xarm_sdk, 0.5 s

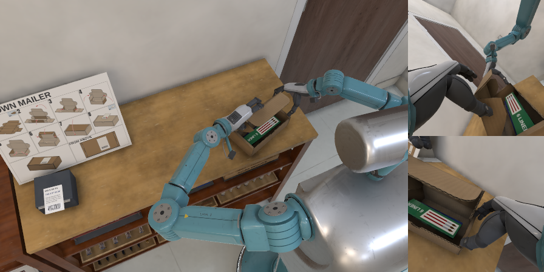R 524 -109 876, -13 36 -93, 95 31 -1, 65, tips 18 7 124, 21 87 126, 4 87 125. L 484 65 965, 24 -65 -72, -24 68 -69, 84, tips 16 2 125, 21 -97 125, 4 -97 125. Base. Camera -40 516 1964, 45 -23 -87, -40 -91 3
right.set_servo_cartesian([524.2, -108.8, 876.5, -179.2, -22.3, 107.5])
right.set_gripper_position(575)
right.move_thumb(18.5, 7.1, 124.4)
right.move_index(21.1, 86.9, 125.5)
right.move_middle(4.3, 87.3, 125.5)
left.set_servo_cartesian([484.0, 65.1, 965.3, -136.2, 0.3, -160.4])
left.set_gripper_position(742)
left.move_thumb(15.6, 1.9, 124.9)
left.move_index(21.0, -97.0, 125.2)
left.move_middle(4.3, -96.8, 125.2)
base.move(0.0, 0.0, 0.0)

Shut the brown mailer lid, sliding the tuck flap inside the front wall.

right.set_servo_cartesian([522.2, -107.5, 870.6, -178.3, -22.3, 107.5])
right.set_gripper_position(579)
right.move_thumb(13.2, 7.1, 124.4)
right.move_index(22.0, 86.8, 125.8)
left.set_servo_cartesian([497.0, 65.2, 951.1, -143.4, -7.7, -154.9])
left.set_gripper_position(728)
left.move_thumb(13.6, 0.9, 124.9)
left.move_index(20.7, -96.8, 124.9)
left.move_middle(4.2, -96.6, 125.2)
